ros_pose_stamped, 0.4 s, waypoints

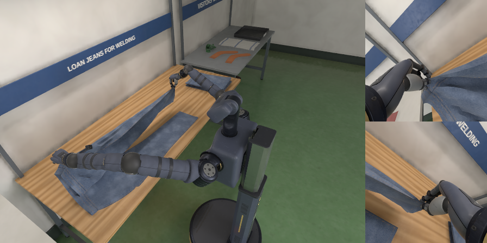R 709 -451 247, 17 0 -98, 98 0 17, 0, tips 17 38 125, 25 49 125, 6 47 125, -10 43 56, -22 41 51. L 779 492 261, 46 0 -89, -89 0 -46, 0, tips 17 -49 124, 24 -61 125, 4 -33 117, -10 -43 56, -22 -42 51. Base. Camera -240 824 1184, 44 -64 -63, -84 -54 -4
right_pose: {position: {x: 0.7091, y: -0.4513, z: 0.2469}, orientation: {x: 0.704, y: 0.705, z: 0.061, w: 0.061}}
right_gripper: {position: 0.0000}
right_thumb: {thumb_x: 0.0166, thumb_y: 0.0384, thumb_z: 0.1251}
right_index: {index_x: 0.0251, index_y: 0.0487, index_z: 0.1253}
right_middle: {middle_x: 0.0057, middle_y: 0.0473, middle_z: 0.1249}
right_ring: {ring_x: -0.0100, ring_y: 0.0432, ring_z: 0.0557}
right_little: {little_x: -0.0217, little_y: 0.0415, little_z: 0.0506}
left_pose: {position: {x: 0.7786, y: 0.4922, z: 0.2613}, orientation: {x: -0.686, y: 0.689, z: -0.167, w: 0.166}}
left_gripper: {position: 0.0000}
left_thumb: {thumb_x: 0.0170, thumb_y: -0.0486, thumb_z: 0.1236}
left_index: {index_x: 0.0237, index_y: -0.0613, index_z: 0.1251}
left_middle: {middle_x: 0.0044, middle_y: -0.0331, middle_z: 0.1169}
left_ring: {ring_x: -0.0104, ring_y: -0.0434, ring_z: 0.0557}
left_little: {little_x: -0.0218, little_y: -0.0416, little_z: 0.0511}
base: {forward: 0.0000, left: 0.0000, turn_left: 0.000}

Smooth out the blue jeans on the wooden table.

right_pose: {position: {x: 0.6942, y: -0.4525, z: 0.2271}, orientation: {x: 0.704, y: 0.705, z: 0.061, w: 0.061}}
right_thumb: {thumb_x: 0.0205, thumb_y: 0.0765, thumb_z: 0.1037}
right_index: {index_x: 0.0170, index_y: 0.0301, index_z: 0.1155}
right_middle: {middle_x: 0.0045, middle_y: 0.0319, middle_z: 0.1139}
right_ring: {ring_x: -0.0101, ring_y: 0.0435, ring_z: 0.0555}
right_little: {little_x: -0.0210, little_y: 0.0406, little_z: 0.0514}
left_pose: {position: {x: 0.7659, y: 0.4930, z: 0.2354}, orientation: {x: -0.690, y: 0.690, z: -0.154, w: 0.154}}
left_thumb: {thumb_x: 0.0200, thumb_y: -0.0801, thumb_z: 0.1053}
left_index: {index_x: 0.0207, index_y: -0.0435, index_z: 0.1182}
left_middle: {middle_x: 0.0035, middle_y: -0.0311, middle_z: 0.1160}
left_ring: {ring_x: -0.0106, ring_y: -0.0431, ring_z: 0.0556}
left_little: {little_x: -0.0211, little_y: -0.0408, little_z: 0.0518}
base: {forward: -0.0002, left: 0.0000, turn_left: 0.000}
